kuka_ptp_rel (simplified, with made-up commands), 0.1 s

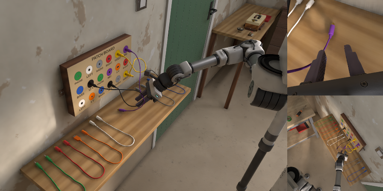R joints 87 88 -107 124 -118 34 -158, 727 -94 896, 63 31 -71, 45 -89 0, 35. Torso joints 687. Base. Camera 417 737 1608, 26 -75 -61, -93 -36 5

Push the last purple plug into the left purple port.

PTP_REL {A1 -1.12, A2 0.53, A3 -0.01, A4 -0.84, A5 1.31, A6 -0.07, A7 -0.66}
